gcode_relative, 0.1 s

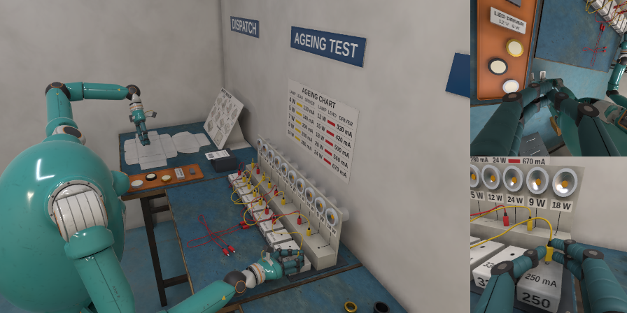R 593 -390 61, 100 0 -4, 1 -99 17, 6, tips 0 -12 143, 12 12 145, -12 12 145. L 360 395 230, -2 -51 -86, -3 -86 51, 0, tips 0 5 144, 12 -3 146, -12 -3 146. Base. Camera 36 -984 824, 44 78 -45, 86 -51 -3

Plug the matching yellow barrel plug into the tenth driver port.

T1 G91 G1 X-0.7 Y-0.5 Z-0.3 A0.0 B0.0 C0.0 S0.0
T1 M100 (thumb) 0.0 2.8 -0.6
T1 M100 (index) 0.0 -2.0 -0.2
T1 M100 (middle) 0.0 -2.1 0.1
T2 G91 G1 X0.0 Y0.0 Z0.0 A0.0 B0.0 C0.0 S0.5
